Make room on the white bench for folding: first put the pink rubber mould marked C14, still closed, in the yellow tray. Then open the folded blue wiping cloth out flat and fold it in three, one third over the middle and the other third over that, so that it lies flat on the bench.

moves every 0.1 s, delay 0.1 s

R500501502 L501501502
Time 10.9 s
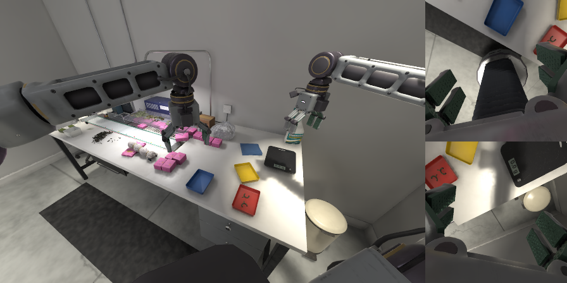C535 R587575376500600500594500533112e633532289 L477574349500600500594500533112e400534289

R502507500
R505518497
R505525494 L502501502
R504526494e510525493
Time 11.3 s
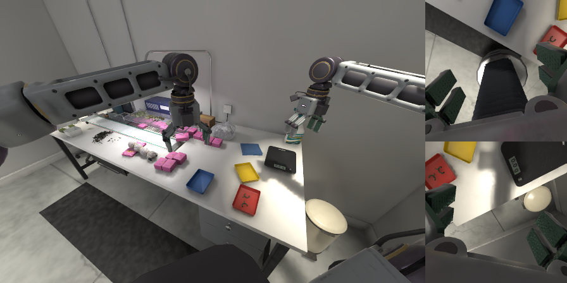C535 R589579375500600500594500533112e635536289 L477574349500600501594500533112e401534289

R502525494e506508490
R502526494e503493487
R503532492e501480482
R504542489e501478480 L500501501
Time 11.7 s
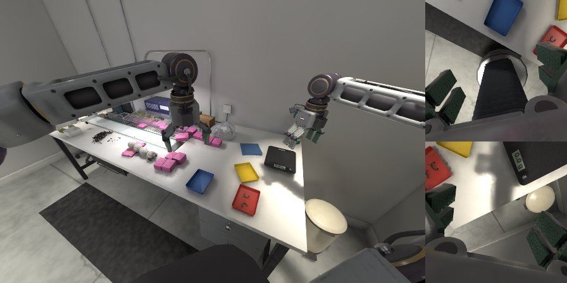C535 R589591371500600500594500533112e638541285 L477574349500600501594500533112e400534289

R498546495501498501500
R487543509502494503500
R482533517503493504495
R484517517503494503500
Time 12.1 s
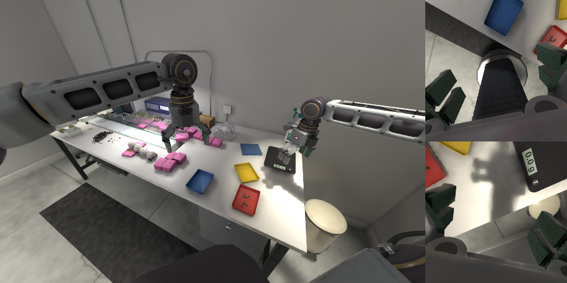C535 R586609371497600502592502538112e639541284 L477574349500600501594500533112e400534289

R487504515502495502500
R488502514502496502500
R488503514502496502500
R490503515502497502500 L501501502
